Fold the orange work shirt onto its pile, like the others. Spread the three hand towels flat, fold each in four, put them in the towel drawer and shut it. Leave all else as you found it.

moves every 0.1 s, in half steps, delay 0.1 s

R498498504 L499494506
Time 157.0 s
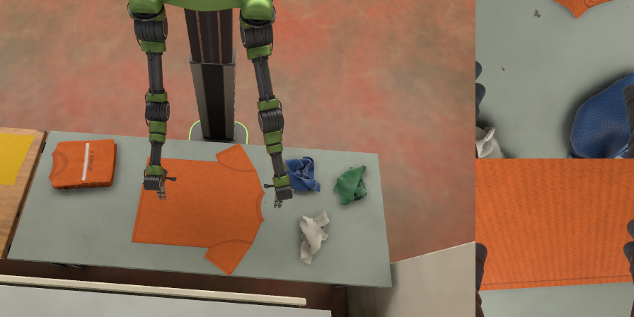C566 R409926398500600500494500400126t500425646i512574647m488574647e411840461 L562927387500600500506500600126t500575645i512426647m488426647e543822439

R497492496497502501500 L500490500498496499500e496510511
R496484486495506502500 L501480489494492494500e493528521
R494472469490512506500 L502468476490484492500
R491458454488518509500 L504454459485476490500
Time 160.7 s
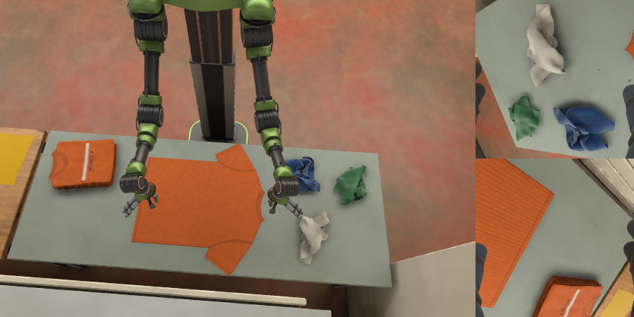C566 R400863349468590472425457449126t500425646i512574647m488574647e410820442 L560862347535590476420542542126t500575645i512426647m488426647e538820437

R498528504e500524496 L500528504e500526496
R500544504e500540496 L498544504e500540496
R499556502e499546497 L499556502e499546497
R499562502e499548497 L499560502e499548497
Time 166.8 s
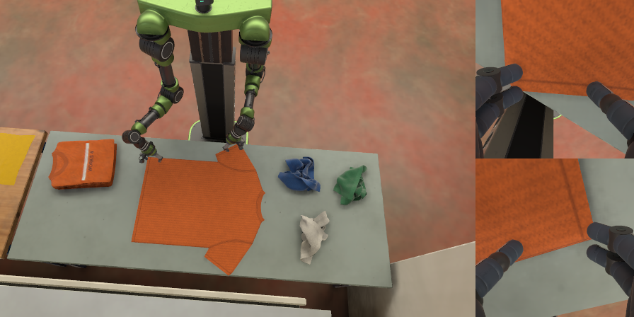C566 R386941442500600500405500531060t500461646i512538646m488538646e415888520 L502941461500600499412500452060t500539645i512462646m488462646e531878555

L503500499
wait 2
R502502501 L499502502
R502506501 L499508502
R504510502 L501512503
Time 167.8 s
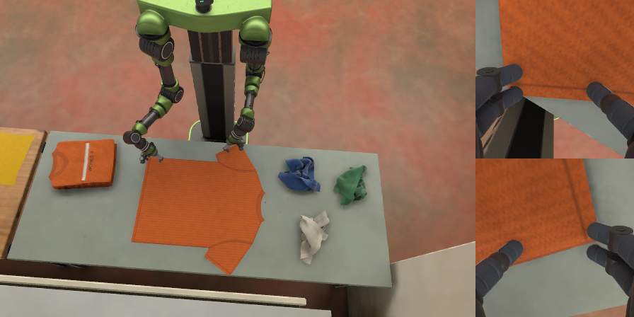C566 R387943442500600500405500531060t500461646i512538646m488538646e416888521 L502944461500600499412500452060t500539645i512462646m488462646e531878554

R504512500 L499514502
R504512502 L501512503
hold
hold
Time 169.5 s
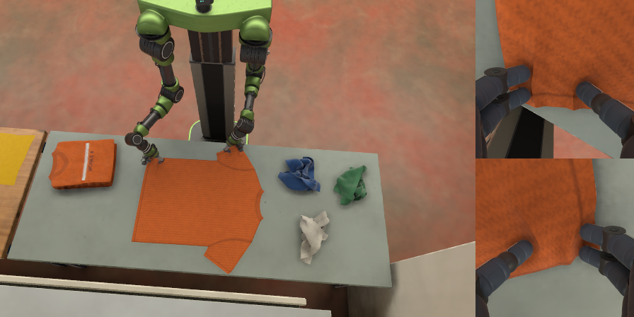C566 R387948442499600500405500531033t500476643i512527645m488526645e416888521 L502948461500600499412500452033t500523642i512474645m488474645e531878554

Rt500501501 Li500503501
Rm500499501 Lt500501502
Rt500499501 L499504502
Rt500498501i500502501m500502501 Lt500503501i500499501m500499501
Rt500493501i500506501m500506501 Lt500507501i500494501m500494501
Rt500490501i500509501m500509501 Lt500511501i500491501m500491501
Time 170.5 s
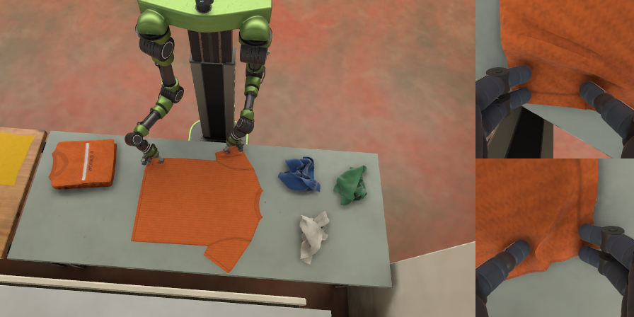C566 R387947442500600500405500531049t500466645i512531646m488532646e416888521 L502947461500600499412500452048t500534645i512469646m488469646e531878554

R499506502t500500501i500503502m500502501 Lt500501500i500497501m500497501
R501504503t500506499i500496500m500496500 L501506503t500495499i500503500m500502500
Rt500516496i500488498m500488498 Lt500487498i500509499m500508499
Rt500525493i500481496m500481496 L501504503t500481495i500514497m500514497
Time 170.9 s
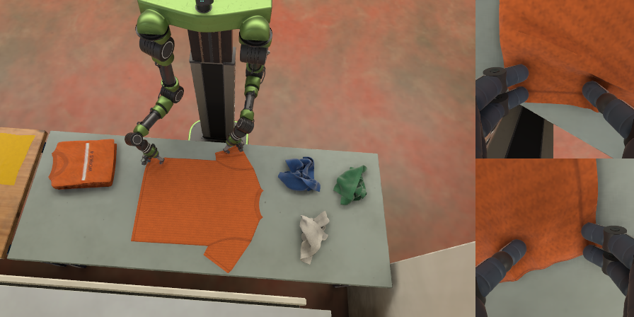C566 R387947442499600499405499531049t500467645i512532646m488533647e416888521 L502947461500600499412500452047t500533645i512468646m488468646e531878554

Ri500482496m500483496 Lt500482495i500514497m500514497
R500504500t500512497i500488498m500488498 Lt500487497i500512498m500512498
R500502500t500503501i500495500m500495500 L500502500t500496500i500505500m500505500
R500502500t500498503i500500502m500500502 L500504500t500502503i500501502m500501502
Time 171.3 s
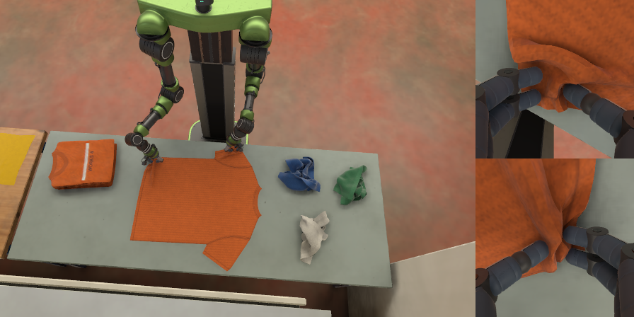C566 R387948442500600500405500531010t500487640i512514643m488515643e416888521 L502948461500600499412500452014t500514641i512483643m488483643e531878554

Rt500496503i500502502m500502502 Lt500504503
R500504500t500496503i500502502m500502502 L501504503t500504503i500498502m500498502
R500506500
Rt500497501i500503502m500502501
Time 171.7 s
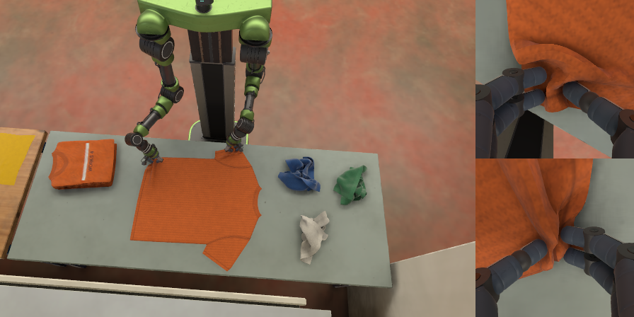C566 R387948442500600500405500531013t500484643i512514644m488515645e415888521 L502948461500600499412500452016t500517643i512484645m488484645e531878554

Rt500497501m500503501
Rt500496501i500505502m500504501 Lt500504501i500497501m500497501
R502504501t500492502i500509503m500508502 Lt500508502i500493502m500493502
Rt500490502i500512503m500511502 L500504500t500510502i500490502m500490502
Rt500490502i500512502m500511502 Lt500510502i500490502m500490502
R499506502t500491501i500512502m500510501 Lt500510501i500490501m500490501
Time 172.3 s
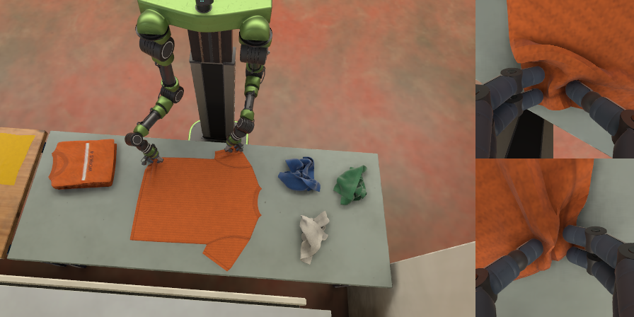C566 R387947442500600499405500531025t500477645i512518645m488521646e416888521 L502947461500600499412499452025t500522645i512480646m488479645e531878554

Rt500493501i500511502m500508501 L501506503t500508501i500491501m500492501
Rt500494501i500510502m500507501 Lt500507501i500492501m500492501
R501506503t500499501i500505502m500501501 Lt500502501i500497501m500497501
Rt500506499i500497500m500496500 L499504502t500495499i500503500m500503500
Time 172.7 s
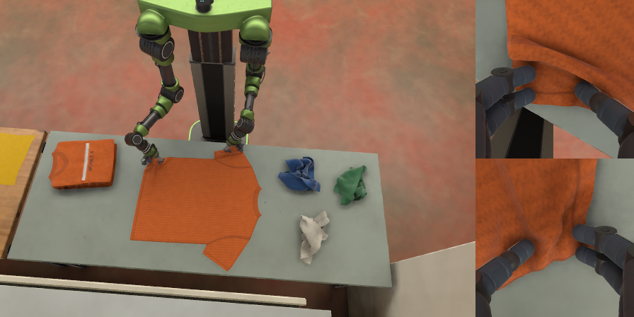C566 R387947442500600499405500531039t500471645i512526646m488528646e416888521 L502947461500600499412499452037t500528645i512473646m488474646e531878554

R501506503t500516495i500489497m500488497 Lt500485496i500511498m500511498
Rt500524491i500482495m500481495 Lt500477491i500518495m500517495
R502504501t500522491i500482495m500482494 Lt500478491i500518495m500518495
Rt500513495m500488497 L502502501t500486495
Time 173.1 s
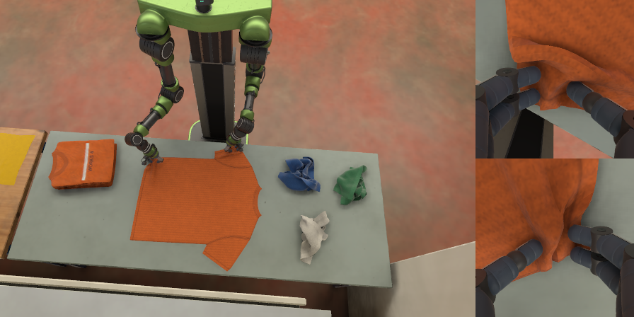C566 R387948442500600500405500531010t500488640i512514643m488515643e416889521 L502948461500600499412500452009t500512640i512485643m488485643e531878554

R500502500t500503501i500495500m500495500 L502502501t500498501i500504500m500504500
Rt500499503i500499502m500500502 L501504503t500504505i500499503m500499503
R499504502t500497503i500502502m500502502 L499506502t500507505i500497503m500497503
R501506503t500497503i500502502 L499506502i500496503m500496503
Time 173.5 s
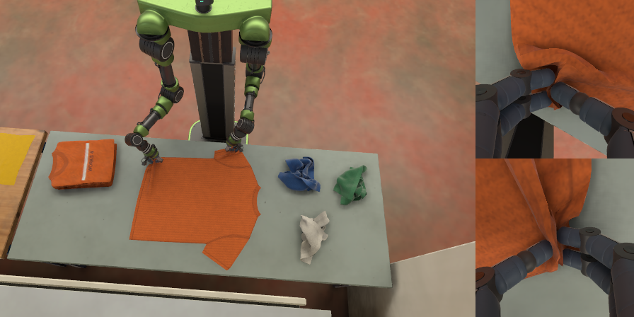C566 R387948442500600500405500531004t500490641i512510643m488512644e416888521 L502948461500600499412500452000t500507640i512491643m488491643e531878554

Rt500497502i500503502m500502501 Lt500505503
Rt500496502m500503502 Lt500505503
L502506501
R500506500t500496502i500505502m500503502 Lt500506502i500495502m500495502
Rt500494502i500507503m500506502 L501506503t500509503i500492503m500492503
R500506500t500492502i500509503m500507502 Lt500511503i500490503m500490503
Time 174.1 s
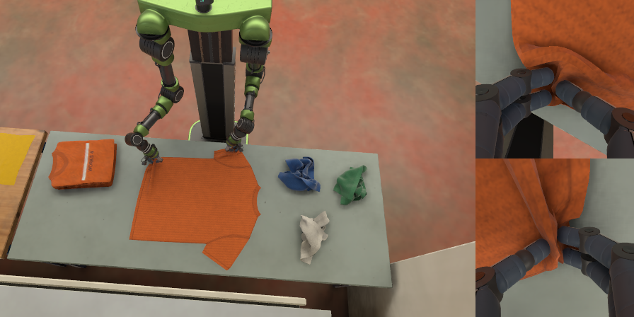C566 R387948442500600499405500531007t500487643i512511644m488512645e415888521 L502948461500600499412499452003t500510643i512490644m488490644e531878554

Rt500492502i500509502m500508502 L499504502t500510503i500490503m500490503
R501506503t500492502i500510502m500507502 Lt500509502i500490502m500490502
R501506503t500493502i500510503m500507502 Lt500508502i500491502m500491502
R501506503t500493502i500509503m500506502 Lt500508502i500491502m500491502
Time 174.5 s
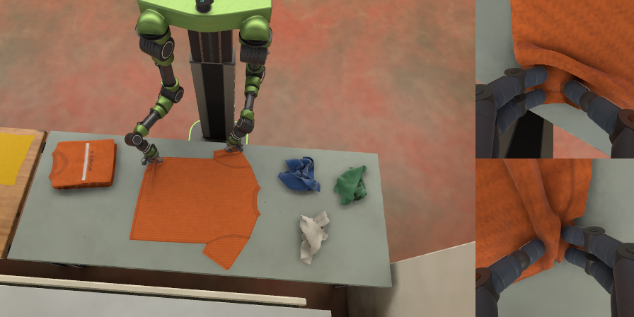C566 R387947442500600499405500531019t500481644i512517645m488517646e416888521 L502947461500600499412499452018t500518645i512483646m488483645e531878554

Rt500498501i500504502m500502501 L502506501t500503502i500496502m500496502
R501506503t500504499i500499500m500497499 Lt500497499i500502500m500501500
Rt500513496i500492498m500490497 L502506501t500489496i500508498m500508498
Rt500520492i500486496m500485495 Lt500482493i500514496m500513496
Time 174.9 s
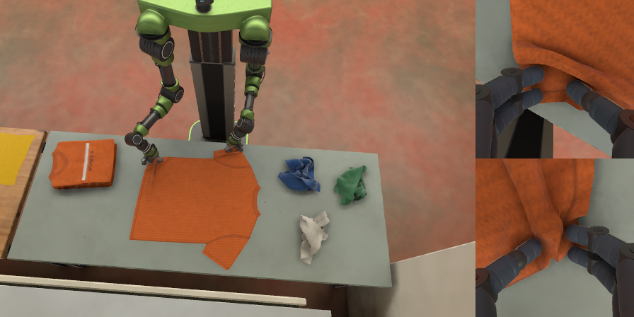C566 R387947442500600499405500531017t500483644i512517645m488517646e416888521 L502947461500600499412499452016t500517644i512484646m488483645e531878554

R502504501t500518492i500486495m500485495 L501504503i500512496m500512496
Rt500514494i500488496m500488496 Lt500486494i500512496m500512496
R500502500t500510496i500492497m500491497 L499502502t500493498i500507498m500508498
R499504502t500507498i500495499m500494499 L500502500t500498500i500503500m500503500
Rt500504499i500497500m500496499 L500504500t500501502i500500501m500500501
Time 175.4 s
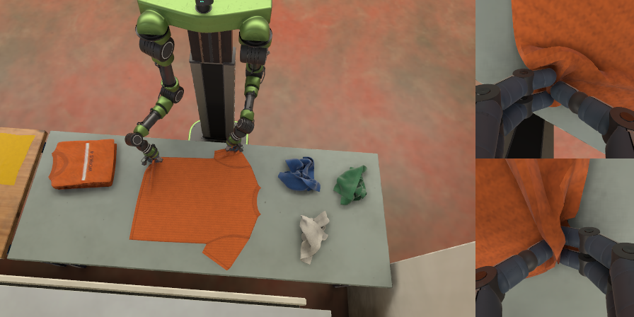C566 R387948442500600500405500531001t500491642i512510643m488510644e416888521 L502948461500600499412500452000t500505640i512493643m488493643e531878554

Rt500502500i500499501m500498500 Lt500503502i500499501m500499501
Rt500500501i500500501m500500501 Lt500504503i500498502m500498502
Rt500499501i500502501m500501501 L500506500t500504503i500497502m500497502
Rm500500501 Lt500503502m500498502
Rt500508497i500495499m500494498 Lt500494498i500504499m500504499
Rt500516492i500488496m500488495 L502506501t500486493i500511496m500511496
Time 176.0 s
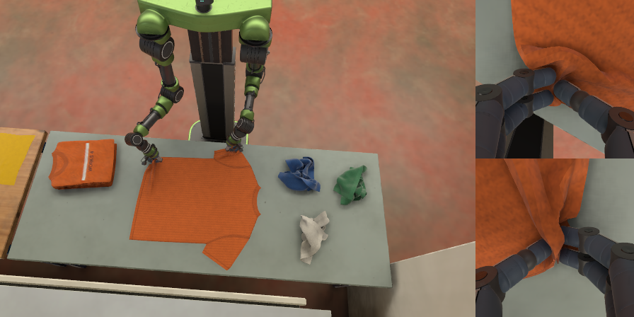C566 R387948442500600500405500531003t500490643i512510644m488509645e416888521 L502948461500600499412499452000t500507643i512493644m488493644e531878554

Rt500520489i500485494m500485493 L502504501t500481489i500515493m500515493
Rm500485493
hold
L499504502
L499506502i500514494
hold
Lm500514494
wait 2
R501498498 L500492496502502501500
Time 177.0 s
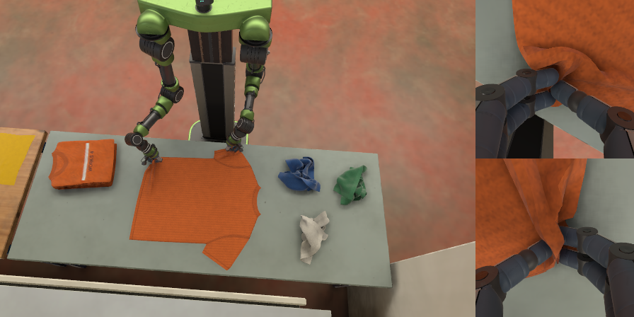C566 R387948442500600500405500531001t500491643i512508644m488509644e416888521 L502948461500600499412500452000t500505642i512495644m488494644e531878554

R500492496 L500476488503506499500
R500482491501498498500 L499454477503510499500
R500472487 L499438468502512501500t500483490m500514493
R500468484500496500500 L499430461500512500500
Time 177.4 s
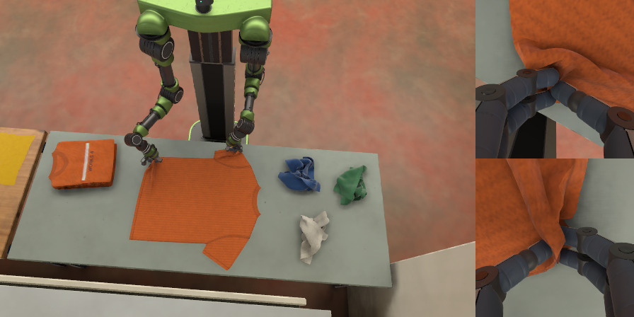C566 R387945440500600500405500531001t500491643i512508644m488509644e415889519 L502941458500600500410500456000t500505642i512495644m488495644e530880550

R499466481500496500500 L499432456500514500500
R498468478 L497434451500514500500
R499470477500496500500 L497438446500514500500
R499472477 L497442443500512500500
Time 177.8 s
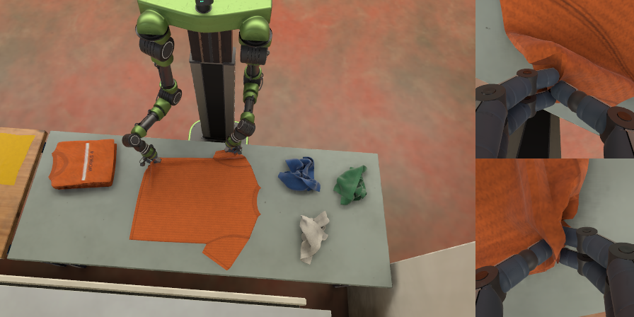C566 R387940436500600500404500528001t500491643i512508644m488509644e413888516 L501929449500600500407500464000t500505642i512495644m488495644e528884540

R498474474500496500500 L497446439500512500500
R498476474 L496450436502512501500
R499478472500496500500 L496454432502514501500
R499480472 L495460429500514500500
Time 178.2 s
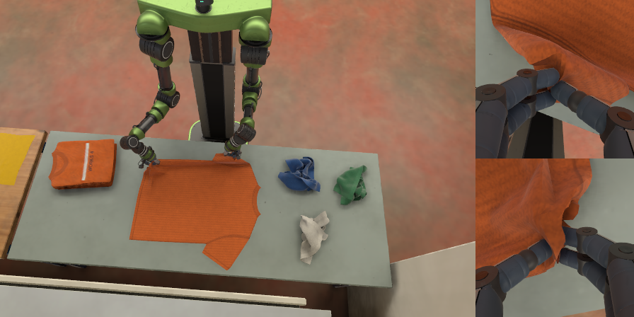C566 R387935431500600500404500526001t500491643i512508644m488509644e410888511 L501920437500600501404500471000t500505642i512495644m488495644e526888525

R498482470500496500500 L497466426500514500500
R499484468 L496474425500512500500
R498488467498496499500 L497480423500512500500
R499490468498496499500 L496486420498514499500
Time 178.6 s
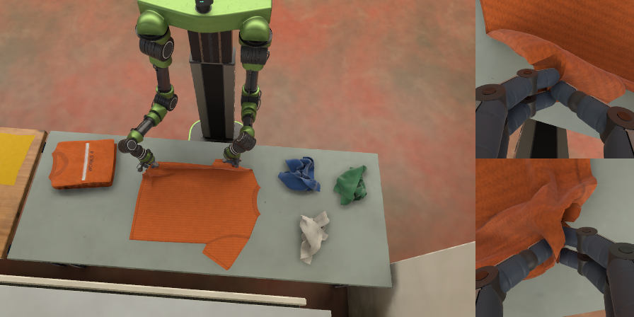C566 R386933425500600500403500524001t500491643i512508644m488509644e408887506 L500915424500600501402500479000t500505642i512496644m488495644e524888508

R498492467500496500500 L496492420498514499500
R499498468500496500500 L496500420498514499500
R498500467 L495508422500514500500
R499504468500496500500 L497516423499514502500
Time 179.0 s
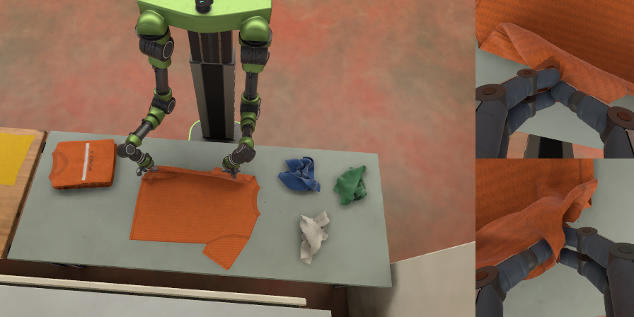C566 R386932419500600501402500522001t500491643i512508644m488509644e406886500 L499915409501600501401501488000t500505642i512496644m488495644e523886492

R499506468 L496522425499514502500
R499510468498496499500 L497530426499514502500
R498512470498496499500 L497536430498514499500
R499516472500496500500 L497542435498514499500
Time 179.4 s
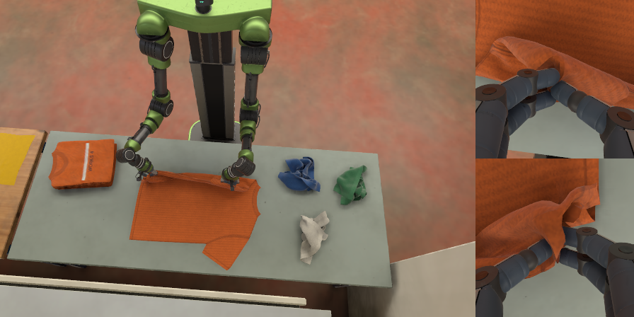C566 R386934413501600500402501520001t500491643i512508644m488509644e404885495 L498921395500600501400500497000t500505642i512496644m488495644e522883479

R500518475499496502500 L497548439498514499500
R499522477499496502500 L497554443499514502500
R500522479 L497558446499514502500
R499524481500496500500 L498564453497514501500
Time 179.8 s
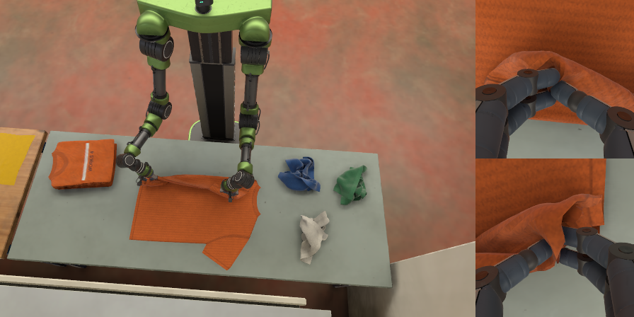C566 R385938408500600500402500517001t500491643i512508644m488509644e402884491 L497930384500600502400500506000t500505642i512496644m488495644e521878469

R500526484498496499500 L500564459498514499500
R500524488498496499500 L500558470498512499500
R499518493 L500544479498510499500
R501510498 L499524490
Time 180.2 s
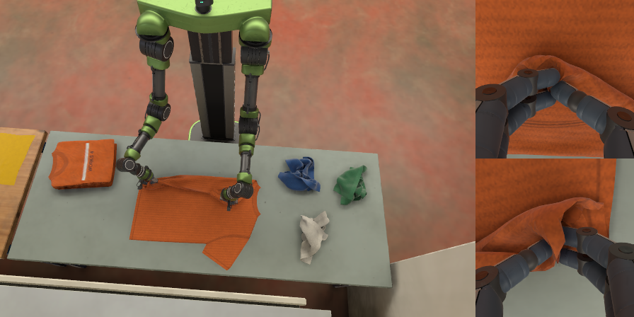C566 R385943406501600500401501515001t500491643i512508644m488509644e401883488 L497941378500600501401500513000t500505642i512496644m488495644e521873460

L499510497
R502500501 L500500500499500502500
L501498503
hold
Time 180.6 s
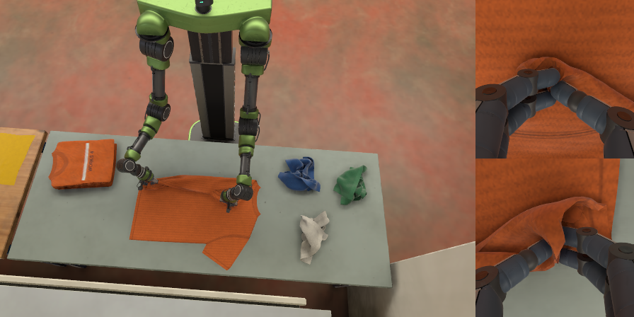C566 R385943405501600500401501515001t500491643i512508644m488509644e401882488 L497942377500600501401500514000t500505642i512496644m488495644e521872459

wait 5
R501498503
R501500510 L502500501
R502500517 L502502501
R502500522
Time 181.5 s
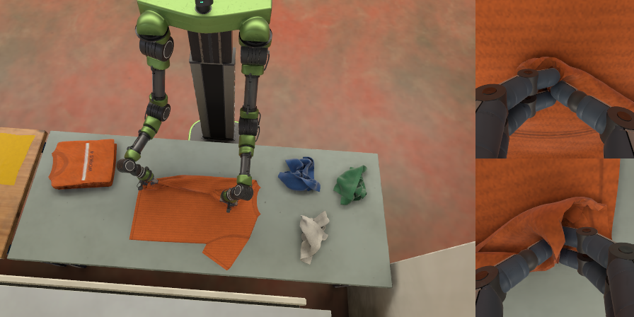C566 R385943406501600500401501515001t500491643i512508644m488509644e402883489 L497943377500600501401500514000t500505642i512496644m488495644e521872459

R502498522 L501500503t500483491
R501498514t500510495i500494497m500493497 Lt500493496i500504497m500505497
Rt500492501i500510501m500509501 Lt500511502i500487502m500488502
Rt500479503i500521503m500520502 Lt500525504i500475503m500479503
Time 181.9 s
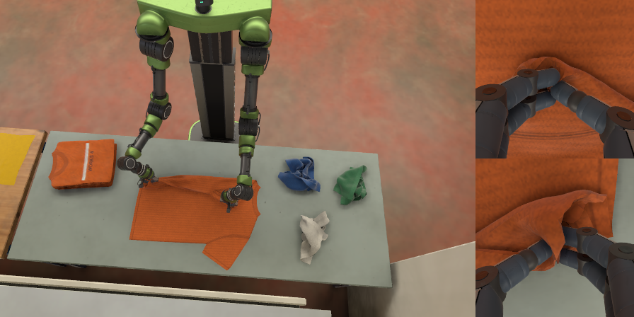C566 R385943409501600500401501515001t500491643i512509644m488509644e402884491 L497943377500600501401500514000t500505642i512495644m488495644e521872459

Rt500476503i500523502m500523502 Lt500528504i500474503m500474503
Rt500482502i500516501m500517501 Lt500520502m500481501
R501498503t500492500i500507500m500508500 Lt500508500i500492500m500490500
Rt500499500m500502500 Lm500497500
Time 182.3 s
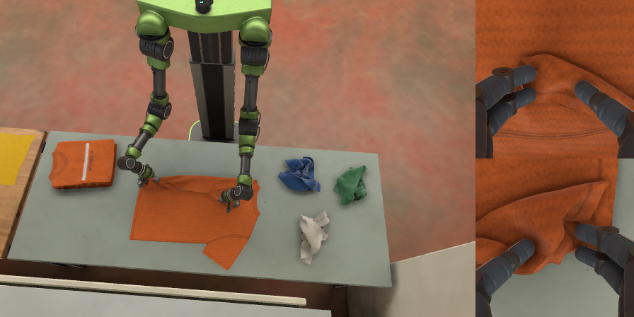C566 R385943409501600500401501515044t500469645i512530646m488530646e402884491 L497943377500600501401500514044t500531645i512470647m488471647e521872459

hold
hold
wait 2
R499486497500502500500t500498500i500502500m500501500 L499486497500498500500t500501500i500498500m500499500
R500470491500506500500t500495500i500505500m500504500 L499472493500496500500t500504500i500495500m500496500
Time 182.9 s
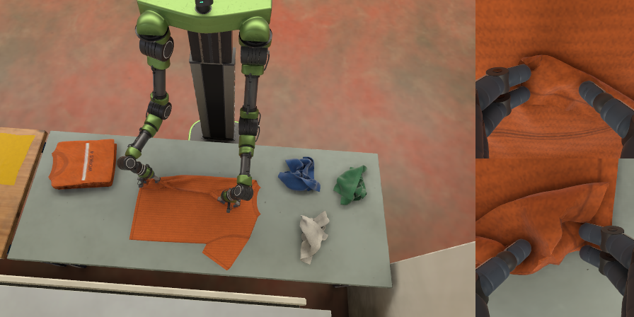C566 R385943409501600500401501516045t500469645i512531646m488531646e402884491 L497942377500600501401500514045t500532645i512470647m488469647e521872459

R499448481500510500500 L499452486500494500500
R500434475502514501500t500496500m500504500 L501440482500492500500t500504500m500496500
R498426467500520500500i500502500m500503500 L500432479500486500500t500503500i500497500m500497500
R499428461500526500500t500498500i500502500m500503500 L499432481500478500500t500503500m500497500
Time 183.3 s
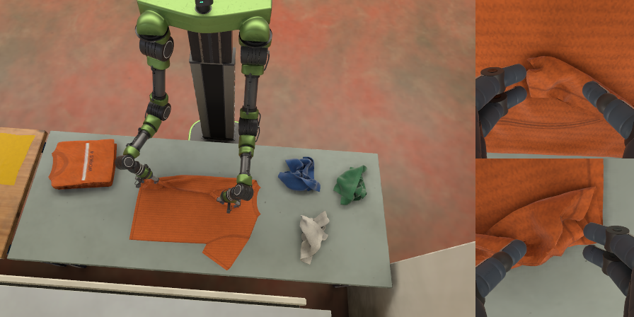C566 R385933404500600500403500524054t500464645i512535646m488535646e401883488 L497933373500600501400500509054t500536645i512465647m488465647e521871458

R498430458500532500500 L498432483500474500500i500498500
R498430453500534500500t500498500i500502500m500502500 L499432486500472500500t500502500i500498500m500498500
R498432453500534500500 L499432486500472500500
R498434453500532500500t500498500i500502500 L499434486500472500500
